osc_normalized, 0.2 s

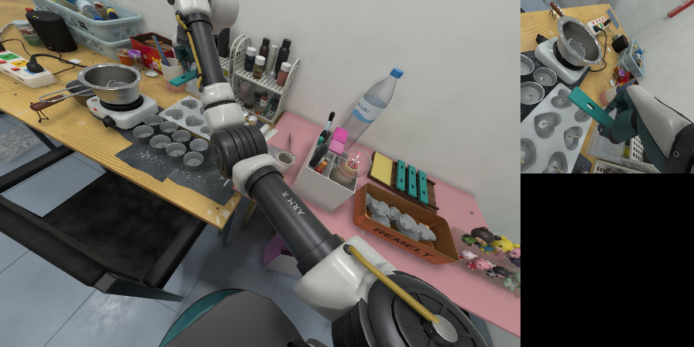R 791 -273 151, 15 -22 -97, 88 48 3, 12, tips 15 28 124, 15 65 125, 7 45 64, -10 42 58, -22 41 52. Base. Head -38 36. Camera 231 -57 429, 39 -49 -78, -57 -79 22

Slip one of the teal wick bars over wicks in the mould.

[0.096, 0.131, -0.239, -0.019, 0.018, 0.022, 1.00, 0.000, 0.000, 0.000, 0.000, 0.000, 0.000, 0.000, 0.000, 0.000, 0.000, 0.000, 0.000, 0.000, 0.000, 0.000, 0.000, 0.000, 0.000, 0.000, 0.000]
